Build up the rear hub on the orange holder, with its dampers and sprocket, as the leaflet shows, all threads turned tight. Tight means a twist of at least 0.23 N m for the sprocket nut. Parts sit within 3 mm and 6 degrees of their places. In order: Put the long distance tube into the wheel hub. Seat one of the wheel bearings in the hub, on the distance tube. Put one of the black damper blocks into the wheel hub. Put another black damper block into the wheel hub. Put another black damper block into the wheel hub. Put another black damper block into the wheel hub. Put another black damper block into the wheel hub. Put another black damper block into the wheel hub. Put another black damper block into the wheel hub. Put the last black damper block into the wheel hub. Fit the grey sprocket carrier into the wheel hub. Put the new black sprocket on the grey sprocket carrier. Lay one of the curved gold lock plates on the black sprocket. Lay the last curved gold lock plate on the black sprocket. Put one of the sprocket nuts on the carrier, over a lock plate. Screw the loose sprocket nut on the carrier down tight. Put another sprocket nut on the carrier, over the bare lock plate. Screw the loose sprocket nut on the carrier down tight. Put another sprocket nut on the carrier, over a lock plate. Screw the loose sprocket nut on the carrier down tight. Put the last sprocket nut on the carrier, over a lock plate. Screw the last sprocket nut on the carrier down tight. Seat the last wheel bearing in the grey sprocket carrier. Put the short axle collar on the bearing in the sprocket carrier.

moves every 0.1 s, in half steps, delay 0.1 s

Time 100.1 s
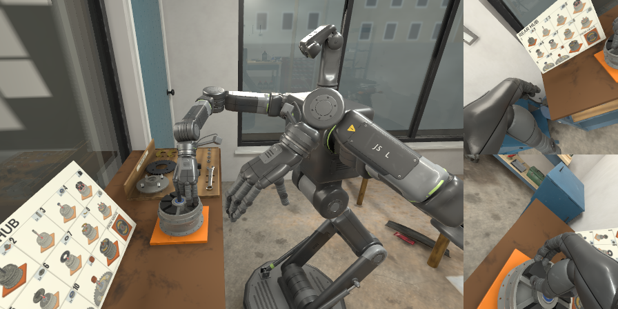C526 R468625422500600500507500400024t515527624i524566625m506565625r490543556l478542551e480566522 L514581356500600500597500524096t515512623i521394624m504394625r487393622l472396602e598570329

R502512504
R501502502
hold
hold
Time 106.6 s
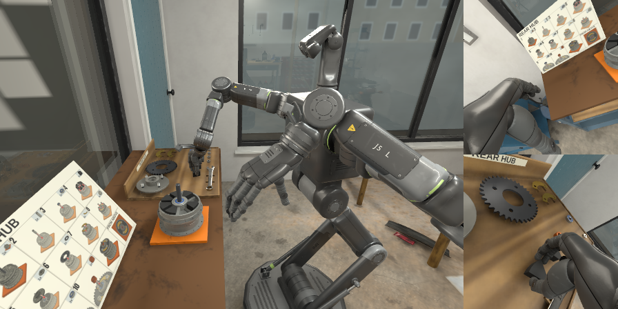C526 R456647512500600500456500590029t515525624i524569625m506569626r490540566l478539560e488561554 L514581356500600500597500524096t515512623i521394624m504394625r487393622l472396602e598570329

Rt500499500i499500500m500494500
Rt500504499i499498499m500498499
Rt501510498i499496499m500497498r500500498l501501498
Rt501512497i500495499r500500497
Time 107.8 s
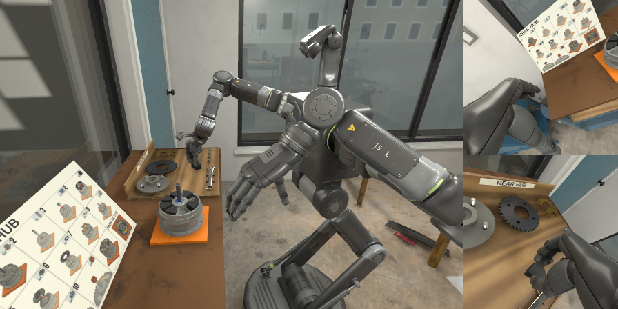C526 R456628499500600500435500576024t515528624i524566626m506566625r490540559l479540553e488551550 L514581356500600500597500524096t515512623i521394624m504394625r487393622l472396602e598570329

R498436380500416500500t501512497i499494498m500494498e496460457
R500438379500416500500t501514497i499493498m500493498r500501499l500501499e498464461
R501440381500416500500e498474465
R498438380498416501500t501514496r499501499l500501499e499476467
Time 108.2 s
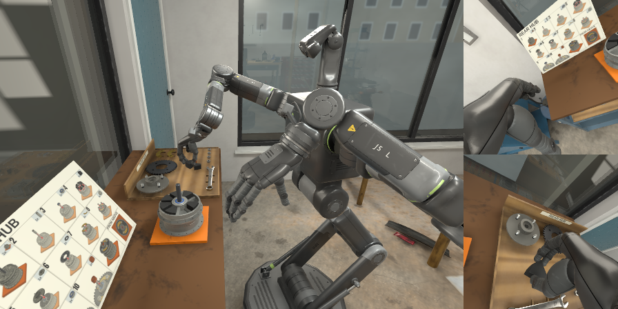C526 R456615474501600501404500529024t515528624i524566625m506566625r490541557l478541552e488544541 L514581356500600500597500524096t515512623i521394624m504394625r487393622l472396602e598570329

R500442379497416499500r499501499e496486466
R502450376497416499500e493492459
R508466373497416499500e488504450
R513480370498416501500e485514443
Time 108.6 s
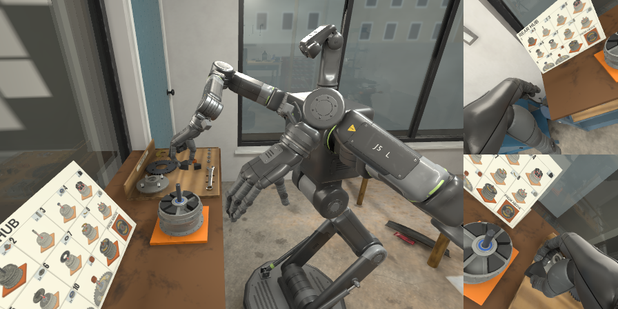C526 R456605449500600502404501471024t515528624i524566625m506566625r490542556l478542551e487542532 L514581356500600500597500524096t515512623i521394624m504394625r487393622l472396602e598570329

R519496368497424499500e482526428
R519508372497438499500e484530414
R516534394496458500500e486536420
R511568429496478502500
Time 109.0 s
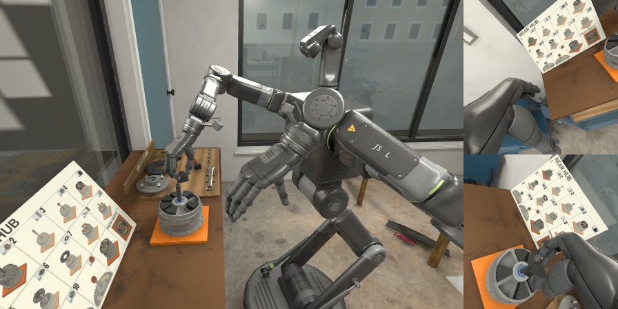C526 R460605422500600502429501429024t515528624i524566625m506566625r490542556l478542551e484547516 L514581356500600500597500524096t515512623i521394624m504394625r487393622l472396602e598570329

R505582466
R501568493
R499538503
R502516504
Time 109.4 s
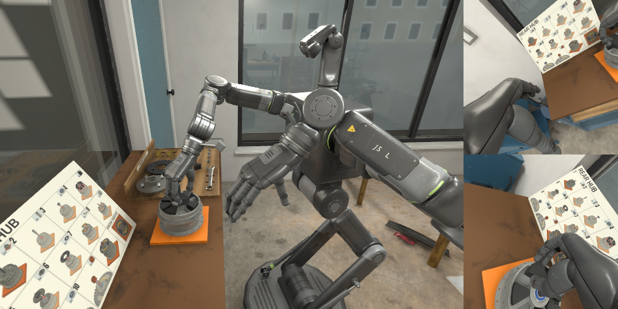C526 R461619415499600501433500425024t515528624i524566625m506566625r490542556l478542551e482555511 L513581356500600500597500524096t515512623i521394624m504394625r487393622l472396602e598570329

hold
hold
hold
R500510504499498498500
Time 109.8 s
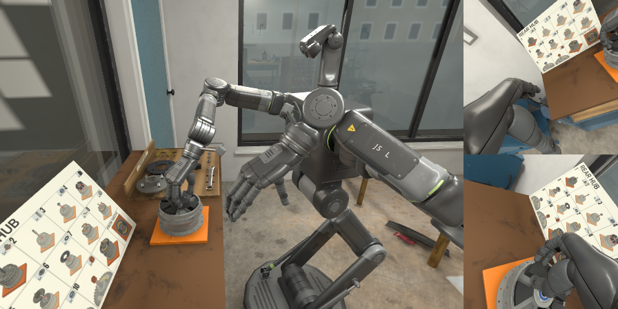C526 R461620415499600500433500425024t515528624i524566625m506566625r490542556l478542551e482555511 L514581356500600500597500524096t515512623i521394624m504394625r487393622l472396602e598570329

R500522504
R500528504500498500500
R501524502e499508494
R501516502
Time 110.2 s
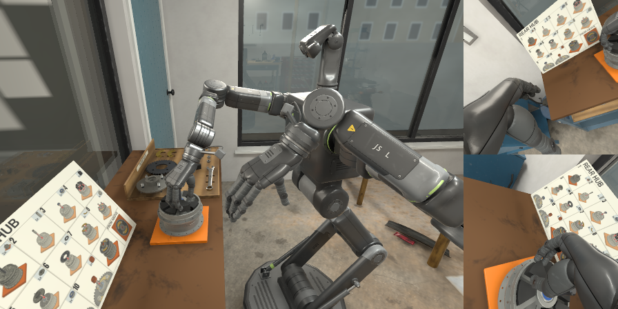C526 R461624415500600500434500425024t515528624i524566625m506566625r490542556l478542551e481558511 L514581356500600500597500524096t515512623i521394624m504394625r487393622l472396602e598570329

hold
hold
hold
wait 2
R501498502t501507498i500497499m500496498
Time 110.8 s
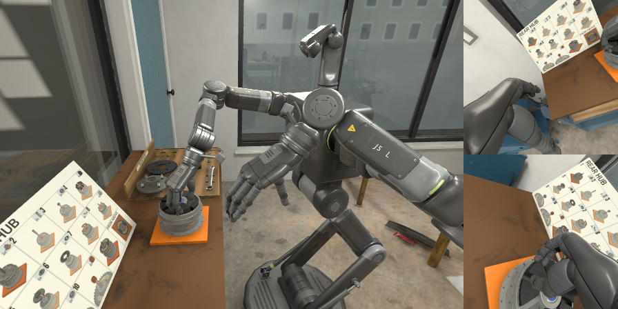C526 R461626415500600500434500425024t515528624i524566625m506566625r490542556l478542551e481558511 L514581356500600500597500524096t515512623i521394624m504394625r487393622l472396602e598570329

Rt499500500i500499500m500499500
Rt500499500i500501500m500501500
Rt500499500i500502500m500502500
Rt500499500i500503500m500503500
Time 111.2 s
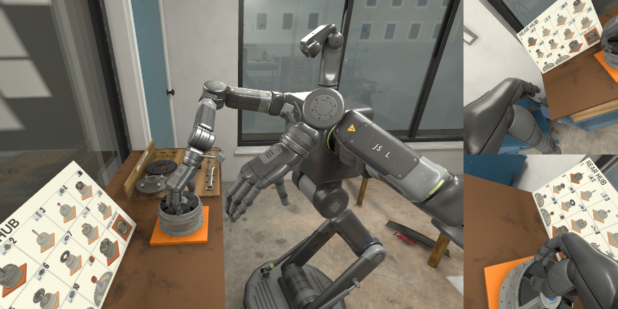C526 R461626415500600500434500425027t515526624i524568625m506568626r490542556l478542551e481558511 L514581356500600500597500524096t515512623i521394624m504394625r487393622l472396602e598570329

Rt500498500i500503500m500503500
Rt500495500i499505500m500505500r500500503l500499503
Rt501494500i499503500m500504500r500499503
Rr500498507l501498506
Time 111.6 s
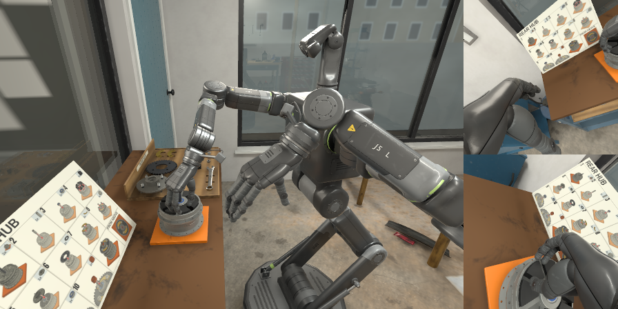C526 R461626415500600500434500425033t514524624i524573625m506572625r490542558l478541553e481558511 L514581356500600500597500524096t515512623i521394624m504394625r487393622l472396602e598570329

Rt501494501r500499505l501499503
Rm500501500r500500504l500500503
Rt501494501r500500502l500500502
Rr500500502
Rt501493501r500500502
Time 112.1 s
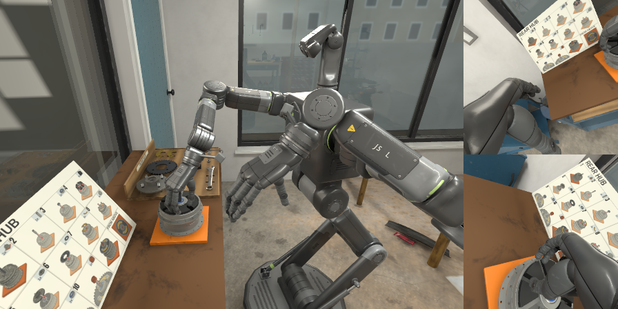C526 R461626415500600500434500425035t515523624i523573625m506573625r490540565l478540558e481558511 L514581356500600500597500524096t515512623i521394624m504394625r487393622l472396602e598570329

Rl501500501
R504496503t501490500i500502500m500504500
R504484503t501487500i500503500m500506500
R503464505t501487500i500503500l500499501
R501430511t500496500m500501500
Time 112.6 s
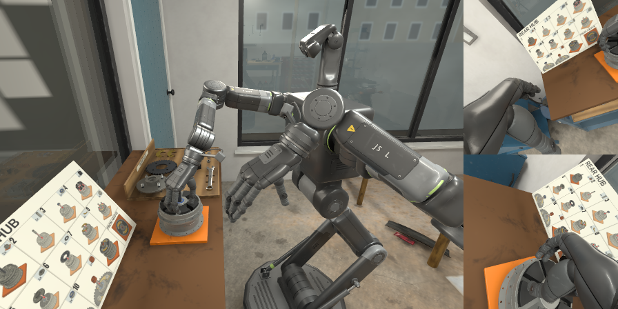C526 R461624415500600500434500424047t516514624i523575625m506577625r490540566l479540559e481558511 L513581356500600500597500524096t515512623i521394624m504394625r487393622l472396602e598570329

R498410523t499504500m500499500e509454522
R492416555500508500500t499506500e512448550
R487442594500522500500m500499500
R483468623500542500500
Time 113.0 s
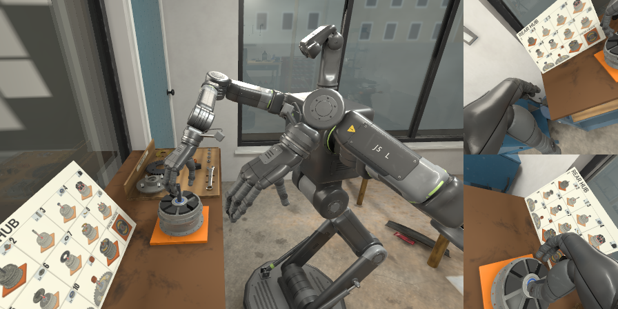C526 R459608425499600500430500429045t515516624i523576625m506577625r490540566l478539560e483547522 L514581356500600501597500524096t515512623i521394624m504394625r487393622l472396602e598570329

R483490632499558498500
R484506633501568497500e518484576
R487516634502574499500e520484566
R492524631502574499500e519492560
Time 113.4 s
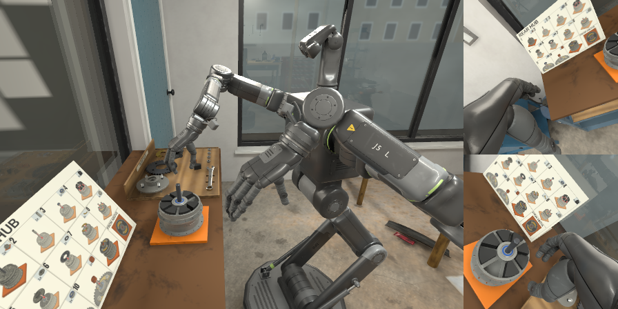C526 R456608451500600500406500466045t515517624i523576625m506577625r490540566l478539560e487544538 L514581356500600500597500524096t515512623i521394624m504394625r487393622l472396602e598570329

R496532630500574500500e517502556
R498538631502574499500
R499540632502576499500
R500538630502574499500e515516548
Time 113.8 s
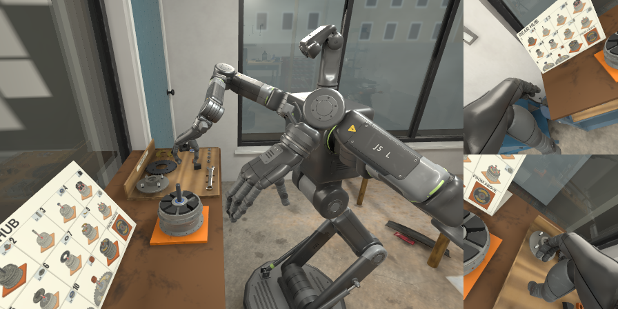C526 R455615477500600499401500516045t515517624i523576625m506577625r490540566l478539560e490546550 L514581356500600501597500524096t515512623i521394624m504394625r487393622l472396602e598570329

R501540631502574499500e517520547
R501540631502574499500e519524551
R500542630502574499500e519526546
R499542632502576499500
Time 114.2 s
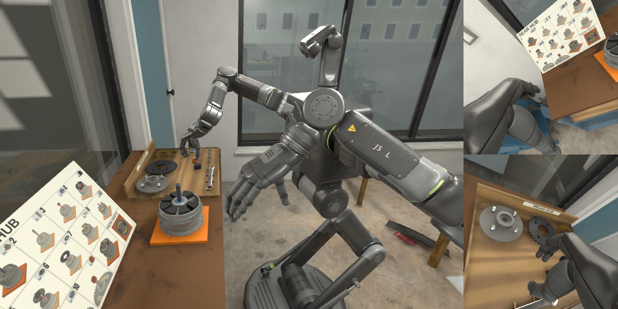C526 R456622503500600499422501562045t515517624i523576625m506577625r490540566l478539560e494551561 L514580356500600501597500524096t515512623i521394624m504394625r487393622l472396602e599570329

R499540628503572501500
R499544619503558501500
R499550601502540499500
R501548564500522500500e513524522
